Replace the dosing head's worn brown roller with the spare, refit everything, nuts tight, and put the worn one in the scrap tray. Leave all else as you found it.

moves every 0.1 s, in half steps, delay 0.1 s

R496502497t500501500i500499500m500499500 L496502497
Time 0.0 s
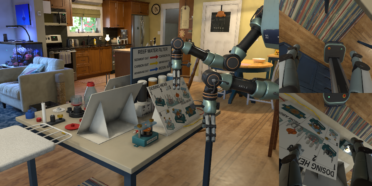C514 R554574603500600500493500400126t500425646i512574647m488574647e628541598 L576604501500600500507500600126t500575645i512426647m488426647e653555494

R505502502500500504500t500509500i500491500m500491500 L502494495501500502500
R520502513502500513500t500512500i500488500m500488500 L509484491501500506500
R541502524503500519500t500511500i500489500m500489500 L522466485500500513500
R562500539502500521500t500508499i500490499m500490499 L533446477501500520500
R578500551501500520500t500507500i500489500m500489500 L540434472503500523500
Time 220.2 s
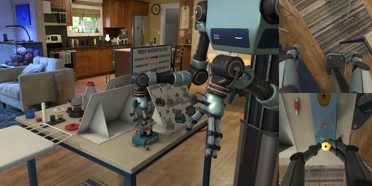C514 R502614549500600500572500431016t500482645i512514646m488516646e575555576 L545577421467594490469500595126t500575645i512426647m488426647e631555451

R496504502499612498500t500513495i500490496m500489496
R496504502500616500500t500514495i500489496m500488496
R496504500500614500500
R496504500500614500500
R496504502500612500500
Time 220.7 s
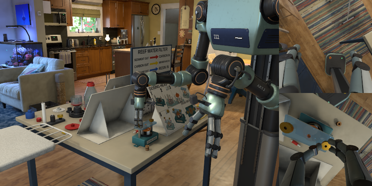C514 R502614549500600500464500407015t500482645i512514646m488515646e575555576 L545577421467594490469500595126t500575645i512426647m488426647e631555451

R495504503500614500500
R495504503500614500500
R495504503500612500500
R495504503500614500500
R496504504500612500500
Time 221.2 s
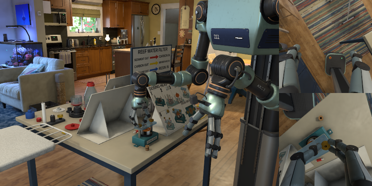C514 R502614549500600500403500477015t500482645i512514646m488515646e575555576 L545577421467594490469500595126t500575645i512426647m488426647e631555451

R496504504500610500500
R496504504500614500500
R497504504500614500500
R497504504500610500500
R497504504500614500500
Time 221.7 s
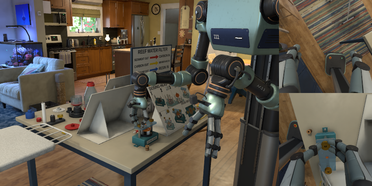C514 R502614549500600500432500573015t500482645i512513646m488515646e575555576 L545577421467594490469500595126t500575645i512426647m488426647e631555451

R497504504500614500500
R497504504500614500500
R497504504500612500500
R497504504500614500500
R497504504500614500500
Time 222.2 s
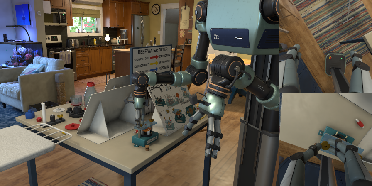C514 R502614549500600500532500595015t500482645i512513646m488515646e575555576 L545577421467594490469500595126t500575645i512426647m488426647e631555451

R499504503499612498500
R499504503499584498500
R496504502500536500500
hold
R498504501
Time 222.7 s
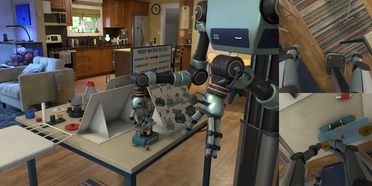C514 R502614549500600500585500552015t500482645i512513646m488515646e575555576 L545577421467594490469500595126t500575645i512426647m488426647e631555451

Ri500491497m500490496
R496504502500496500500t500507497i500496498m500495498
R498504501500492500500t500499500i500500499m500501500
R498504501500464500500t500498500i500501500m500501500
R498504501499422498500t500497500i500503500m500503500
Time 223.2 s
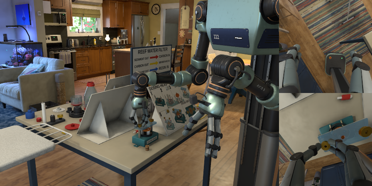C514 R502614549499600500578500563019t500480646i512515646m488516647e575555576 L545577421467594490469500595126t500575645i512426647m488426647e631555451

R496504502499398498500t500497500i500503500m500504500
R496504502500390500500t500496500i500507500m500506500
R496504502500388500500
R498504501500390500500t500499500
R498504501500388500500
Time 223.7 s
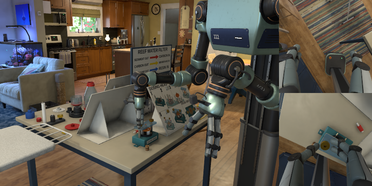C514 R502614549500600500488500599029t500475646i512522646m488522647e575555576 L545577421467594490469500595126t500575645i512426647m488426647e631555451

R496504502500386500500t500501500
R496504502500386500500
R496504502500386500500
R498504501500390500500
R498504501500390500500
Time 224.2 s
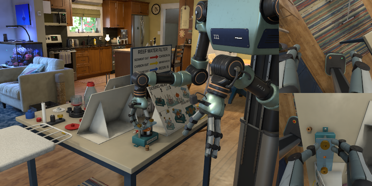C514 R502614549500600500412500547029t500476646i512522646m488522647e575555576 L545577421467594490469500595126t500575645i512426647m488426647e631555451

R496504502499388498500
R496504502499388498500
R496504502500388500500
R496504502500388500500
R497504499500388500500
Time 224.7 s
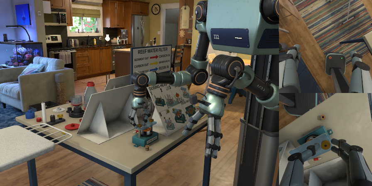C514 R502614549500600500416500446029t500476646i512522646m488522647e575555576 L545577421467594490469500595126t500575645i512426647m488426647e631555451

R498504501500388500500
R496504502500390500500
R496504502500386500500
R496504502500386500500
R498504501500390500500
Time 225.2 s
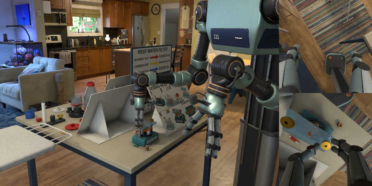C514 R502614549500600500506500400029t500476646i512522646m488522647e575555576 L545577421467594490469500595126t500575645i512426647m488426647e631555451

R498504501500386500500
R496504502502386499500
R496504502502390499500
R497504499499412498500
R498504501499452498500
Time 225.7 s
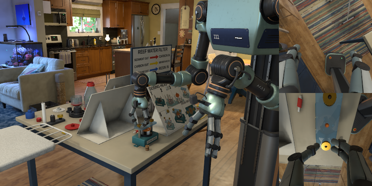C514 R502614549500600500589500454029t500476646i512522646m488522647e575555576 L545577421467594490469500595126t500575645i512426647m488426647e631555451

R496504502
hold
hold
Rt500505500i500496500m500495500
hold
Rt500505500m500495500
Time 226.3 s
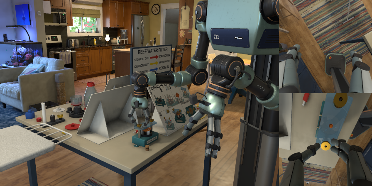C514 R502614549500600500594500466025t500478646i512521646m488520647e575555575 L545577421467594490469500595126t500575645i512426647m488426647e631555451

Rt500505500i500496500m500495500
Rt500501500i500496501m500495500
Rm500495500
Ri500495500m500500499
Rt500500499i500494499
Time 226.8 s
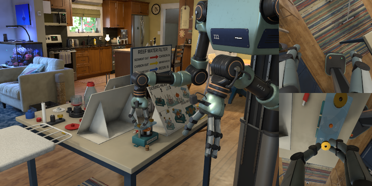C514 R502614549500600500594500466019t500480646i512516647m488516647e575555575 L545577421467594490469500595126t500575645i512426647m488426647e631555451

Rt500504499i500498499m500497499
Rt500509497i500495498m500492498
Rt500513495i500492496m500489497
hold
R496504502500522500500i500492497
R496504502500566500500t500511496
R496504502500600500500
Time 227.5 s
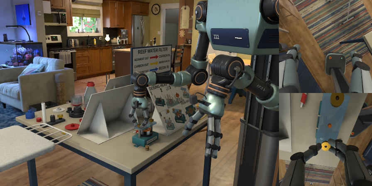C514 R502614549500600500583500445016t500482645i512514646m488515647e575555576 L545577421467594490469500595126t500575645i512426647m488426647e631555451

R496504502500610500500
R496504502500612500500t500513495i500491497m500489496
R496504502500610500500t500514494i500489496m500488495
R496504502500612500500t500515494m500487495
R496504502500612500500
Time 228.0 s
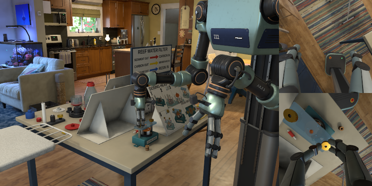C514 R502614549500600500493500400015t500482645i512514646m488515646e575555576 L545577421467594490469500595126t500575645i512426647m488426647e631555451

R496504502500614500500
R496504502500614500500
R495504503502614499500
R495504503502614499500
R495504503500614500500
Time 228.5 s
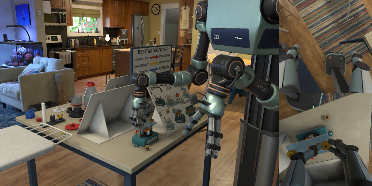C514 R502614549500600500410500457015t500482645i512514646m488514646e575555575 L545577421467594490469500595126t500575645i512426647m488426647e631555451

R495504503500614500500
R496504504500614500500
R496504504500612500500
R497504504500610500500
R497504504500614500500
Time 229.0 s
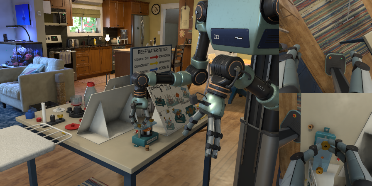C514 R502614549500600500419500559015t500482645i512514646m488514646e575555576 L545577421467594490469500595126t500575645i512426647m488426647e631555451

R497504504500612500500
R497504504500612500500
R497504504502614499500
R497504504502614499500
R497504504500612500500
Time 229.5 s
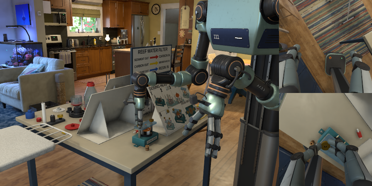C514 R502614549500600500503500600015t500482645i512513646m488514646e575555575 L545577421467594490469500595126t500575645i512426647m488426647e631555451

R497504504500612500500
R499504503500612500500
R499504503500596500500
R499504503499558498500
hold
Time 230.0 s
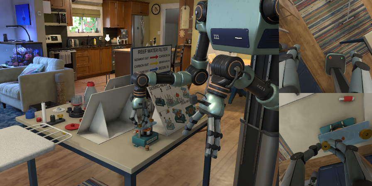C514 R502614549500600500583500555015t500482645i512513646m488514646e575555575 L545577421467594490469500595126t500575645i512426647m488426647e631555451

R496504502500502500500
hold
R498504501500498500500t500510497i500494498m500491497
R498504501500494500500t500502499i500498499m500498499
R496504502500480500500t500499500i500501500m500501500
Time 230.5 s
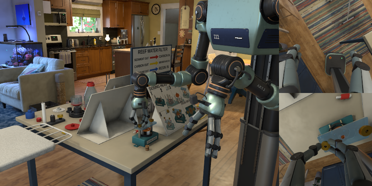C514 R502614549500600500585500553016t500481646i512514646m488514646e575555575 L545577421467594490469500595126t500575645i512426647m488426647e631555451

R496504502500440500500t500498500i500502500m500503500
R496504502499402498500t500497500i500503500m500504500
R498504501499388498500t500496500i500507500m500507500
R498504501500388500500t500496499
R498504501500390500500t500498500
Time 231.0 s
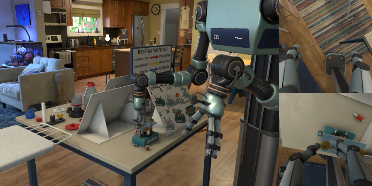C514 R502614549500600500517500598027t500476646i512520646m488521647e575555575 L545577421467594490469500595126t500575645i512426647m488426647e631555451

R496504502500386500500t500500499
R496504502500386500500t500501500
R496504502499386498500
R498504501499386498500
R496504502500390500500
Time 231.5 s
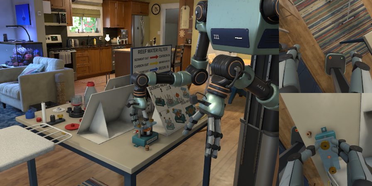C514 R502614549500600500429500571029t500476645i512522647m488523647e575555575 L545577421467594490469500595126t500575645i512426647m488426647e631555451

R496504502500386500500
R498504501499388498500
R498504501499388498500
R496504502500388500500
R496504502500388500500
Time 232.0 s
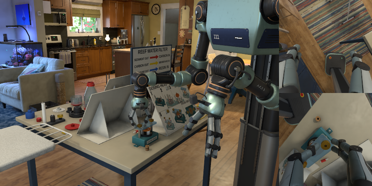C514 R502614549500600500404500472029t500476645i512522647m488523647e575555576 L545577421467594490469500595126t500575645i512426647m488426647e631555451

R497504499500386500500
R497504499499386498500
R496504502499386498500
R496504502500386500500
R496504502500386500500
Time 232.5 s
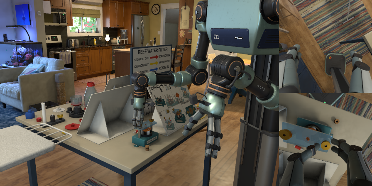C514 R502614549500600500479500402029t500476645i512522647m488523647e575555575 L545577421467594490469500595126t500575645i512426647m488426647e631555451

R498504501500388500500
R498504501500386500500
R496504502500390500500
R496504502500388500500
R496504502500388500500
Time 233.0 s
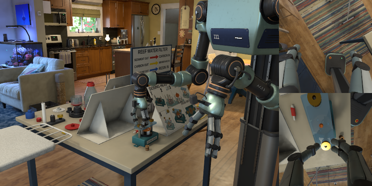C514 R502614549500600500575500434029t500476645i512522647m488523647e575555576 L545577421467594490469500595126t500575645i512426647m488426647e631555451

R498504501500400500500
R498504501500444500500
hold
hold
Rt500501500i500498500m500498500
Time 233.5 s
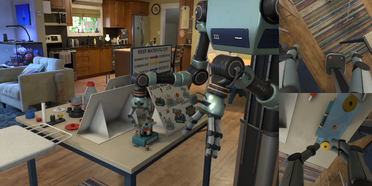C514 R502614549499600500599501485029t500476645i512522647m488523647e575555576 L545577421467594490469500595126t500575645i512426647m488426647e631555451

Rt500504500i500495500m500495500
Rt500504500
Rt500504500i500495500m500495500
Rt500505500i500495500m500495500
Rt500499500i500495500m500495500
Rt500499500i500495500m500498500
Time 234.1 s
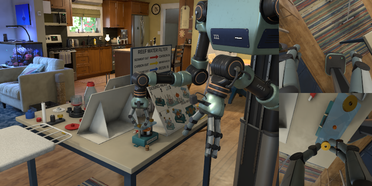C514 R502614549500600500599500485019t500479646i512515647m488516647e575555576 L545577421467594490469500595126t500575645i512426647m488426647e631555451

Rt500504499i500498499m500498499
Rt500519493i500489495m500488495
Rt500531485i500480490m500479490
Rt500535480i500475487m500474487
R498504501499534498500
R498504501499580498500m500473487
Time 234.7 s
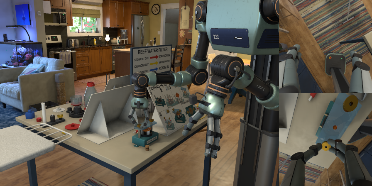C514 R502614549500600500598500482013t500483645i512512646m488515646e575555576 L545577421467594490469500595126t500575645i512426647m488426647e631555451

R498502501500606500500
R497502499500610500500
R497504499500612500500
R496504500500610500500
R496502500500612500500
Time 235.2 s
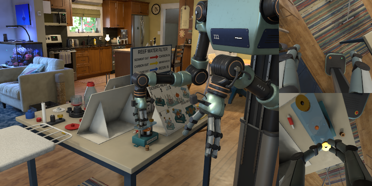C514 R502615549500600500539500408013t500484645i512512646m488515646e575555576 L545577421467594490469500595126t500575645i512426647m488426647e631555451

R496502500500614500500
R494504501500610500500
R494504501500612500500
R494502501500614500500
R492504502500612500500
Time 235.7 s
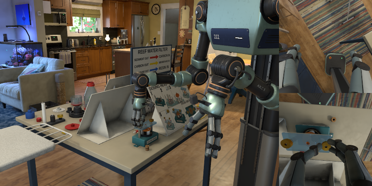C514 R502615549500600500439500421013t500484645i512512646m488515646e575555576 L545577421467594490469500595126t500575645i512426647m488426647e631555451

R493504504500612500500
R493504504500610500500
R493504504500612500500
R494504505500614500500
R494504505500610500500
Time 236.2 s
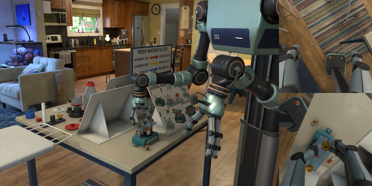C514 R502615548500600500401500515013t500484645i512512646m488515646e575555575 L545577421467594490469500595126t500575645i512426647m488426647e631555451

R495504507502612499500
R496504506502612499500
R496504506500614500500
R496504506500614500500
R498504505499604498500
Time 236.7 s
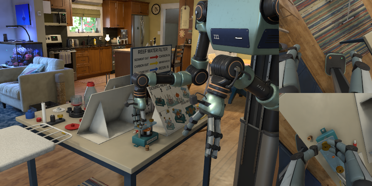C514 R502615548499600500464500593013t500484645i512512645m488515646e575555575 L545577421467594490469500595126t500575645i512426647m488426647e631555451

R498504505499594498500
R498504505500578500500
R500504504502562499500
R500504504502538499500
R500504504500516500500
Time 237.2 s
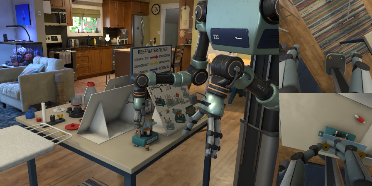C514 R501615549500600500537500593013t500484645i512511645m488515646e575555575 L545577421467594490469500595126t500575645i512426647m488426647e631555451

Ri500479489m500472486
hold
Rt500529484i500481491m500475488
Rt500514494i500491496m500488495
R502502504t500499500i500501500m500500501
Rt500498500i500502500m500502500
Rt500498500i500502500m500502500
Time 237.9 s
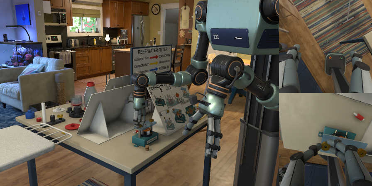C514 R501614549499600500540500592016t500481645i512512646m488516647e575555576 L545577421467594490469500595126t500575645i512426647m488426647e631555451

hold
Rm500501500
hold
Rt500502499i500500499
R496496502
R498488501
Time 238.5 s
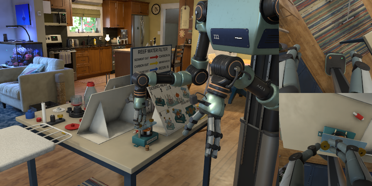C514 R502614549499600500540500592020t500479645i512514646m488518646e575555576 L545577421467594490469500595126t500575645i512426647m488426647e631555451

R499478498500484500500t500502499
R502472495499464498500i500502501m500501500
R508470485499438498500t500500501i500504501
R514470475500414500500i500504501m500501500
R521480465500402500500t500499501i500503501m500501500
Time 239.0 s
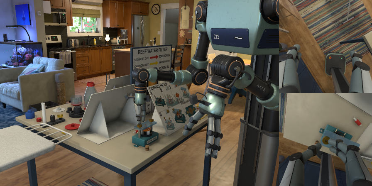C514 R504606546500600500505500600020t500481645i512516646m488518647e577555574 L545577421467594490469500595126t500575645i512426647m488426647e631555451

R527492460500396500500i500502501
R525510461500396500500
R522528467502398499500i500501500
R516544474502398499500
R509554482500394500500
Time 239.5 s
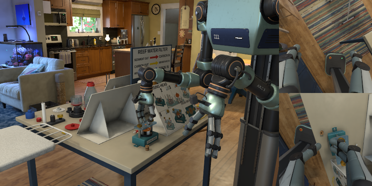C514 R511608536500600500421500561022t500480645i512519647m488519647e585557561 L545577421467594490469500595126t500575645i512426647m488426647e631555451

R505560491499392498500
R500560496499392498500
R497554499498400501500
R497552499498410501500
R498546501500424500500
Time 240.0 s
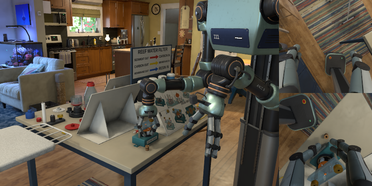C514 R512621534500600500403500477022t500480645i512519646m488519647e585557559 L545577421467594490469500595126t500575645i512426647m488426647e631555451

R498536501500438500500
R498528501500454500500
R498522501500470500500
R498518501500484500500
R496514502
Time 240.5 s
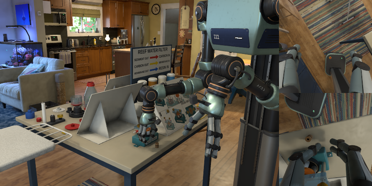C514 R512630534500600500428500430022t500480645i512519646m488519647e584557558 L545577421467594490469500595126t500575645i512426647m488426647e631555451

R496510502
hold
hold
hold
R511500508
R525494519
